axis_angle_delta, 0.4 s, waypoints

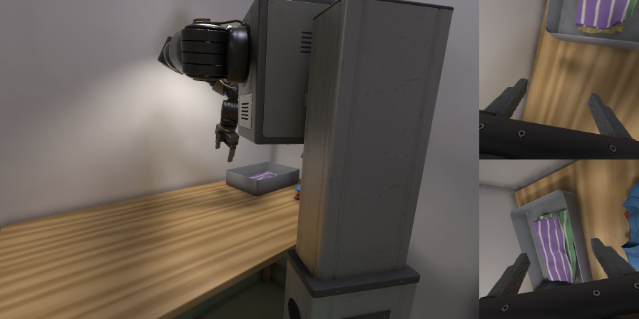R 580 -201 210, 53 6 -84, -75 -43 -50, 92. L 545 156 204, 47 6 -88, -78 -44 -45, 92. Base. Camera -475 297 391, 96 -20 -21, -20 -98 2

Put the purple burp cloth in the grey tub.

right position: -3.3 -0.1 2.0; rotation: -0.36 -0.83 -0.43 4.5; gripper: 10.6
left position: -0.9 5.5 1.8; rotation: -0.55 -0.66 -0.51 3.5; gripper: 10.7
base: 0.0 0.0 0.0
